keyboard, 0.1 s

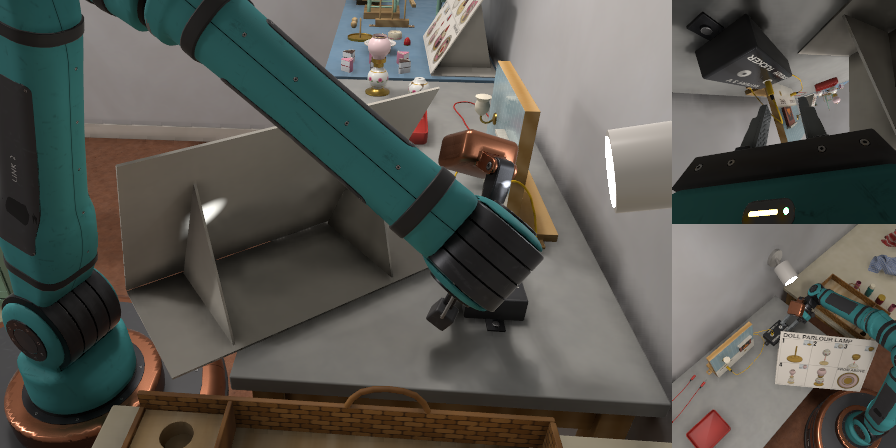R 183 415 602, 22 51 83, -95 -10 31, 40. Camera 515, 0 54 84, 100 0 0

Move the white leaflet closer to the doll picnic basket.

> a19 r21 s3 k3 e2 j5 z4
